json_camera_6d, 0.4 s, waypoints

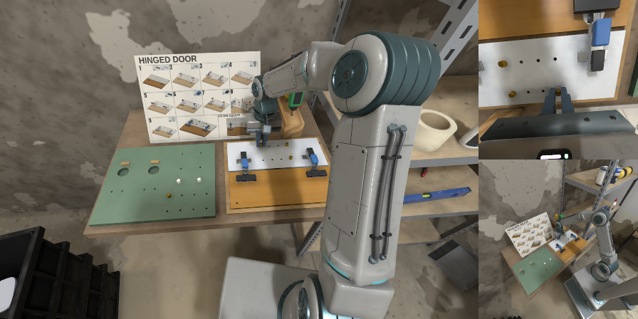R 77 -59 779, 0 64 77, -100 6 -5, 10. Base. Camera 587, 0 -64 -77
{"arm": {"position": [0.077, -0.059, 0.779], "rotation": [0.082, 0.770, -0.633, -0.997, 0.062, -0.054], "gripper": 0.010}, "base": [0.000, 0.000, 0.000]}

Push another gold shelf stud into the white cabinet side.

{"arm": {"position": [0.078, -0.056, 0.782], "rotation": [0.087, 0.766, -0.637, -0.996, 0.064, -0.060], "gripper": 0.000}, "base": [0.000, 0.000, 0.000]}
